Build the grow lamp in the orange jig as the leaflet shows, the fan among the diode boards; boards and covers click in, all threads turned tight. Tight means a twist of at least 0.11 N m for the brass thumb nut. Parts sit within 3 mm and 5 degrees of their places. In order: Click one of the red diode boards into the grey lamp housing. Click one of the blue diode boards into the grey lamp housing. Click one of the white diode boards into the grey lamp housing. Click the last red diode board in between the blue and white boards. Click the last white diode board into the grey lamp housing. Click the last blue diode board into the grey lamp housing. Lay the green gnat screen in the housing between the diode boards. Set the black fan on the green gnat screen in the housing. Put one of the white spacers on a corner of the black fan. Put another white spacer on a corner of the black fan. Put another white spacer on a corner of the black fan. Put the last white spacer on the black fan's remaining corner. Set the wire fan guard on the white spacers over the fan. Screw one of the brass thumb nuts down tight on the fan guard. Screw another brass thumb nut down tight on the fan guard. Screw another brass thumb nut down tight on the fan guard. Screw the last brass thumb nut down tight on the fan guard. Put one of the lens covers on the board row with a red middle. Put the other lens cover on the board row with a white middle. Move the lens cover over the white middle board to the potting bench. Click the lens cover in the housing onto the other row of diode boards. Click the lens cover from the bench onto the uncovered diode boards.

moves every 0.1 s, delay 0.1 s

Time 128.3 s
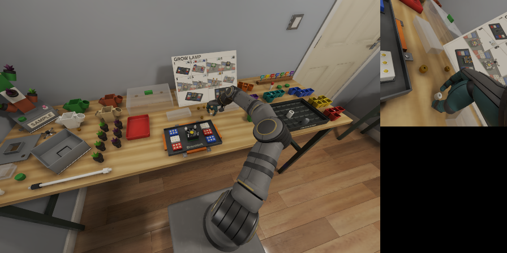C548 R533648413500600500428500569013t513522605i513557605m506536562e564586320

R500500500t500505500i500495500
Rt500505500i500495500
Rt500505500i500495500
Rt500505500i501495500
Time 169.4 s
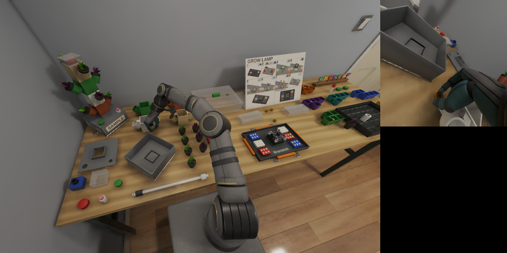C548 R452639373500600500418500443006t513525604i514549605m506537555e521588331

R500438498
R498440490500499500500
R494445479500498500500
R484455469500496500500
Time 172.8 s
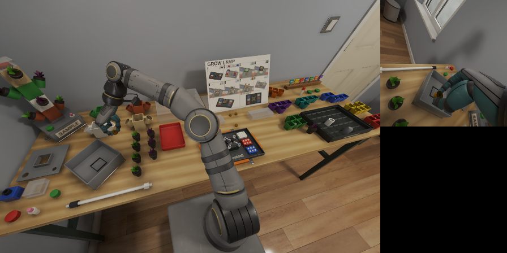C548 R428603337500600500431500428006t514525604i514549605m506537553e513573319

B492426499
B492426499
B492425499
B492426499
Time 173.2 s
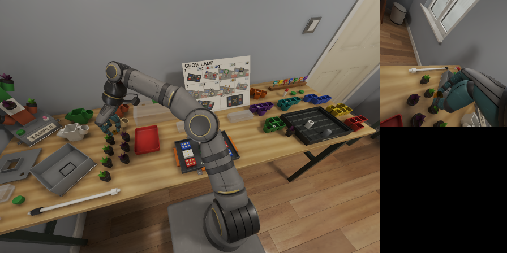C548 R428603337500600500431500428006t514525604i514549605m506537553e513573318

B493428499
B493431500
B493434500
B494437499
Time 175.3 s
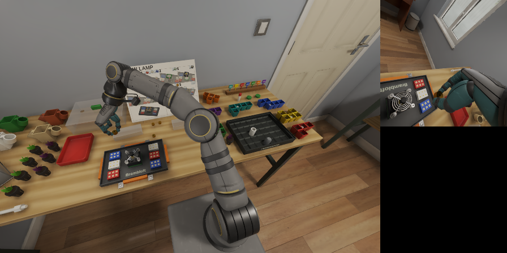C548 R428603337500600500431500428006t514525604i514549605m506537553e509573318

R501518500e500518500
R501526500e500525500
R501528500e501526501
R501526500e500526500
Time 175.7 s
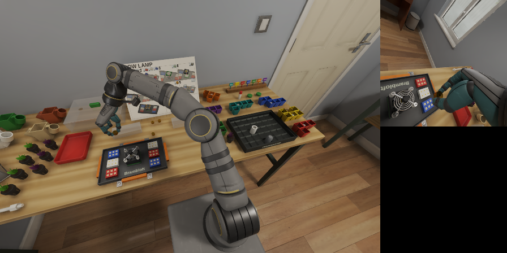C548 R428604337500600500431500428006t514525604i514549605m506537553e510574318

R501519500e498524499
hold
hold
hold
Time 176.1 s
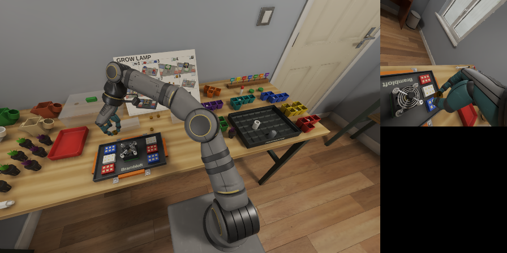C548 R428603337500600500431500428006t514525604i514549605m506537553e509572318

hold
hold
R500502501
R500513500
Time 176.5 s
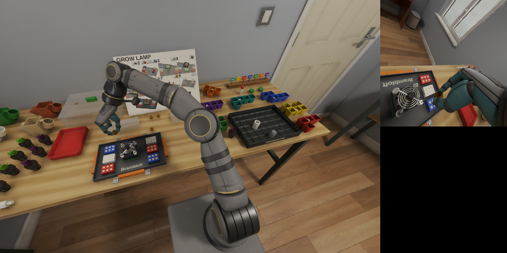C548 R428603337500600500431500428006t514525604i514549605m506537553e509573318

R500526499500499500500
R501532499
R501530499
R501520499
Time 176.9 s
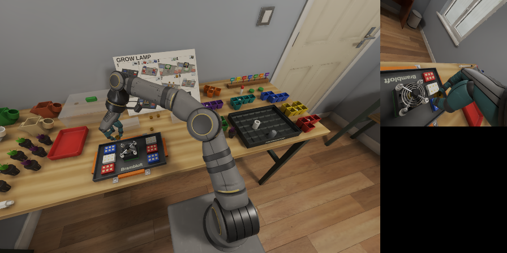C548 R428613336500600500431500427006t514525604i514549605m506537553e512573319

R500511500
hold
hold
R501499500
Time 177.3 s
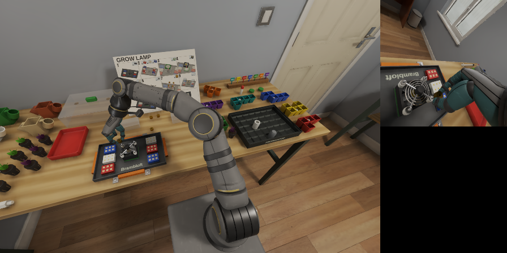C548 R428616336500600500431500427006t514525604i514549605m506537553e512574320

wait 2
R501501499
R501502499
R501503499
R501503500
R501503500
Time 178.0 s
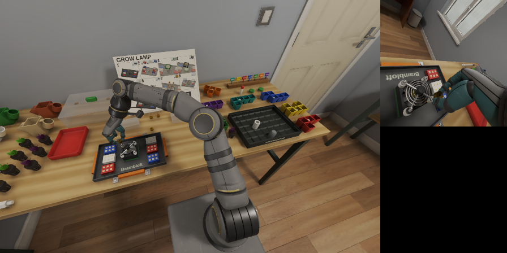C548 R428617336500600500431500427006t514525604i514549605m506537553e513574320

R501503500
R501504500
R501504500
hold
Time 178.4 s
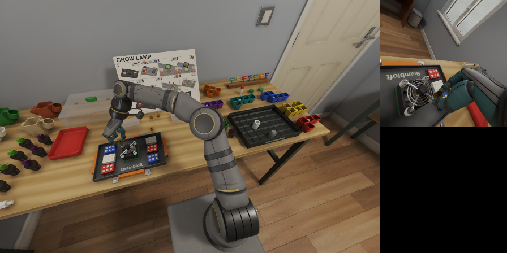C548 R428618336500600500431500427006t514525604i514549605m506537553e513574320

Rt501511497i501490497m500501499
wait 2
R501500501t501506499i501495499
Rt501500500i501500500m500499501
R503501502499500500500t500499500i500501500
R504502504t500498500i500501500
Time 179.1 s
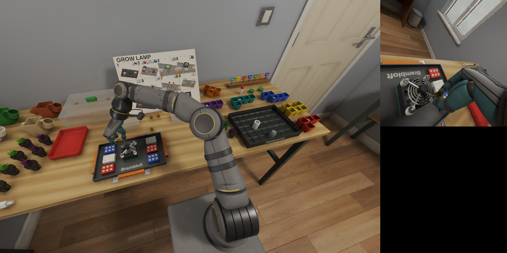C548 R428619336500600500431500427007t514525604i514550606m506538552e513574320

R503502507t500497500i500502499
R501501511t500497500i500501499
R502500517t500496500i500505499m500499502
R505500521t499498500i499504499m500500505
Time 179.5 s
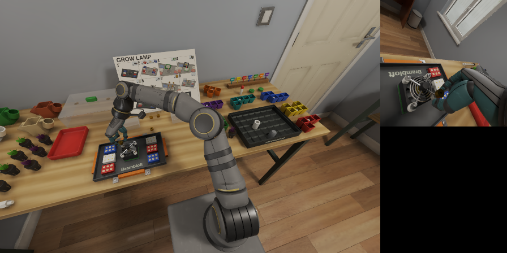C548 R428620338500600499431499427013t514522604i513557606m506537553e512576322

R511500519m500499506
R515499511m499500505
R515499497m499500505
R512499484i500499499m500500502
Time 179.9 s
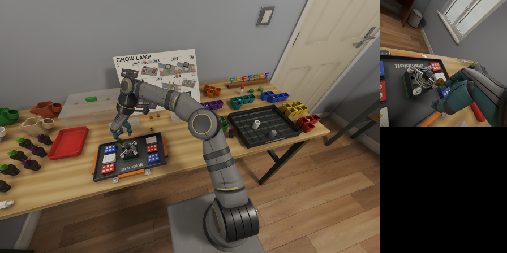C548 R432620344499600500431499427016t513520604i512560605m505536559e514576322

R505499476i501499500m500500502
R497500474
R488501485i500508502
R484501500i499510502
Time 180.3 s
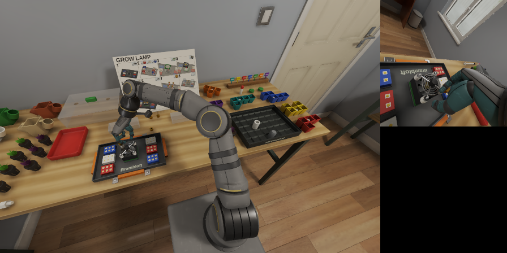C548 R434619338500600500431499427012t513520604i514552603m505536561e517572321

R488500516i499508501
R495499524i498506501
R505500522i499501500
R512500513i499495500
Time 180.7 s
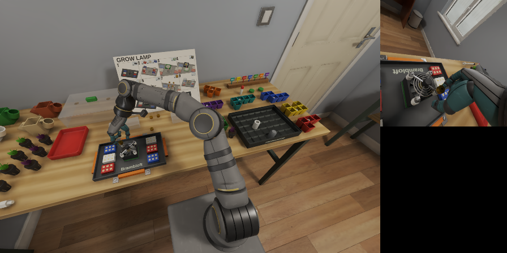C548 R430619342500600499432499427019t513520604i512567606m505536562e512577322

R515499498i500494500
R512499485i501493500
R505499476i501494500
R497500474
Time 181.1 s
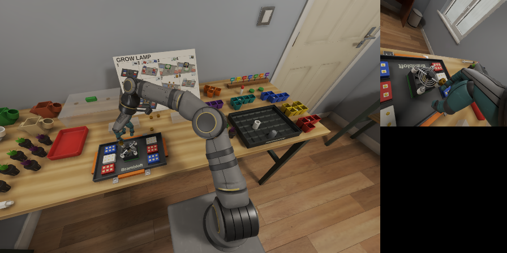C548 R434619342499600500431499428014t513520604i512557605m505536562e516575321

R488501485i500506501
R484500500i499509501
R487500515i499510501
R493500525i498510501
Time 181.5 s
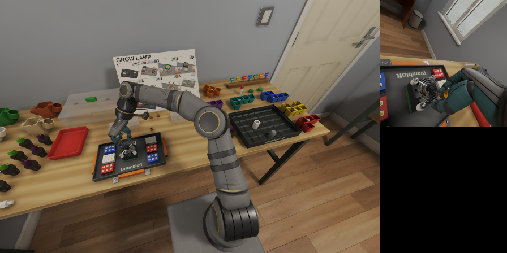C548 R431619337500600499432499427014t513520604i514557605m505536562e513574321

R504501524i498502500
R512500514i499496500
R515499497i500496500
R512499484i500495499e520487497
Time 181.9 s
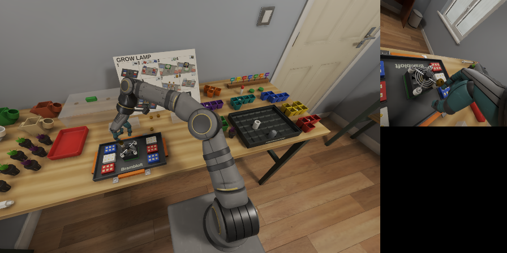C548 R432620344500600499431499427018t513520604i511564606m505536562e514576322

R505500476i501495499
R497500474
R488501485i500506501
R484500500i499509502
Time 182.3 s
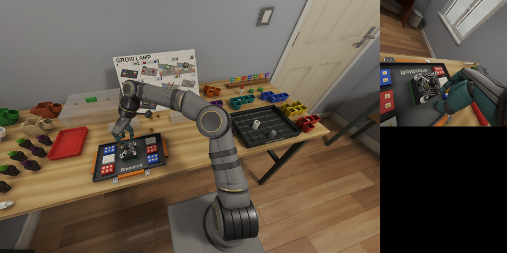C548 R433620337500600500431499427011t513520604i514551603m505536562e517573321

R487500515i499510502
R494500525i498509502
R504501523
R512500514i499496500
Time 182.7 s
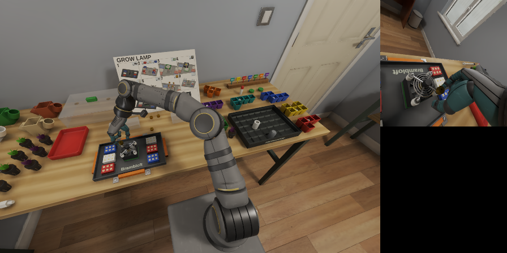C548 R430620342500600499432499427019t513520604i512566606m505536562e512577323

R515499498i500495500
R513499485i501493499
R505500476i501494499
R497500474i500499500
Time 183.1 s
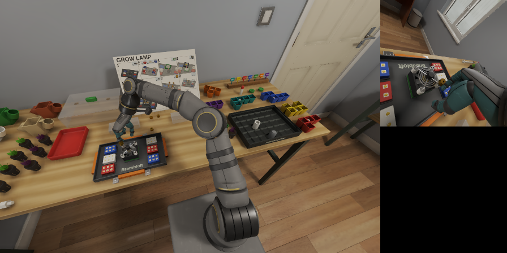C548 R434620341499600500431499428013t513520604i513555605m505536562e517574321

R488500485i500505501
R484500501i499508502
R487500515i499509501
R493500525i498509501
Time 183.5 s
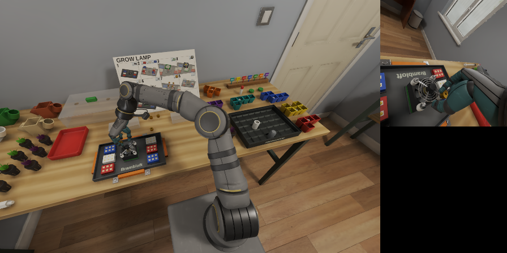C548 R431619337500600499432499427014t513520604i514557605m505536562e514575322

R504501524
R512500515i499496500
R514499498i500496500
R512499484i500495500
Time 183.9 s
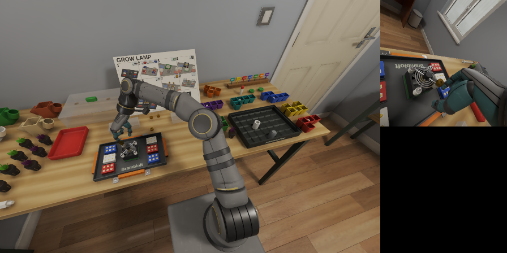C548 R432620344500600499431499427017t513520604i511563606m505536562e514576322

R505500476i501495500
R497500474i500501500
R487500483i500506501
R483500494i499508501
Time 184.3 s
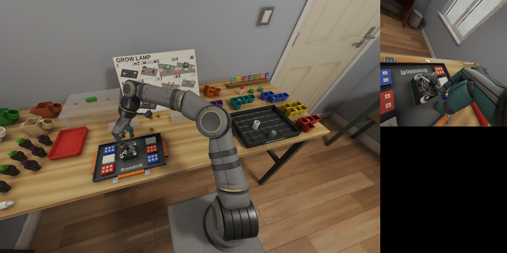C548 R433620337500600500431500427011t513520604i513551604m505536562e517572320

R486500501i499509501
R493500502i499507501
Ri500501500
hold
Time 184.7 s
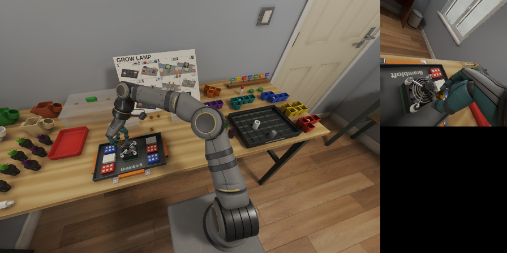C548 R429620337500600500431499427016t513520604i513561606m505536562e514574321

Ri500497499
R500499501i500498500
R498499505
R497500510
R500500516
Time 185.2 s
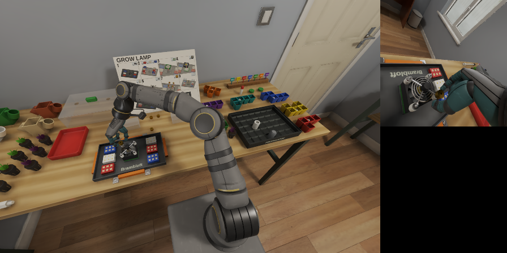C548 R428620338500600500431499427015t513520604i513559606m505536562e512575321

R505500519
R511499518
R515499511
R515499497i500498499
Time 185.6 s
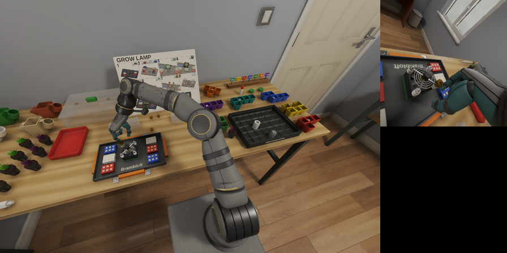C548 R431620344500600499431499427015t513520604i513559606m505536562e512577322

R512499484
R504499477
R497500476
R489500487i500507502
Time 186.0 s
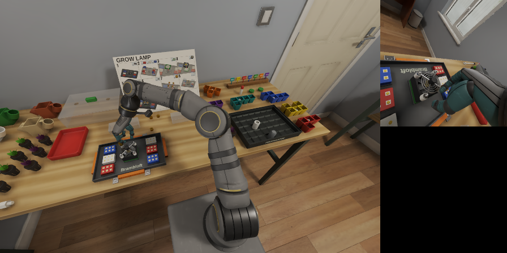C548 R433620338500600500431500427011t513520604i514551603m505536562e517572320

R484500500i499510502
R487500516i499510502
R493500525i498509501
R505501525
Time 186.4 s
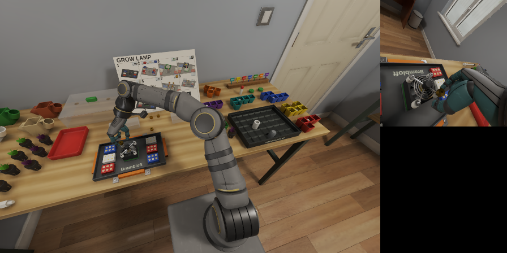C548 R430620340500600499432499427017t513520604i513564606m505536562e514575321

R513500515i499498500
R515499498i500496500
R512499483i500495500
R504500475i501495500e514488495
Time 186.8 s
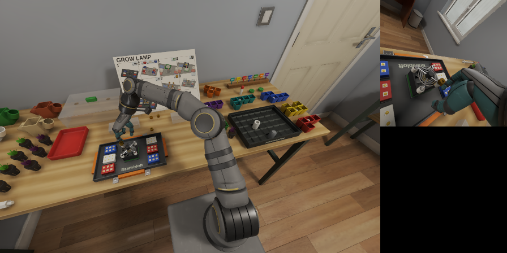C548 R434620343499600500431499428015t513520604i512559605m505536562e516575321

R496500472i501499500
R487501481
R483500494i499510502
R486500502i499511502
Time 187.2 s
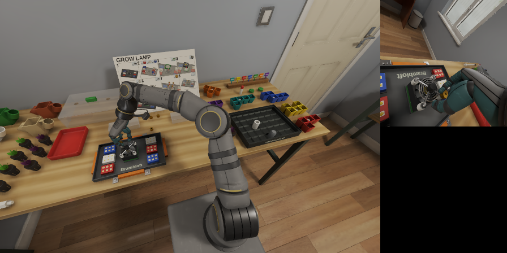C548 R431620336500600499432500427010t513520604i515549603m505536562e515573321

Ri497515503
Ri497517503
Ri498507500
Ri500498499
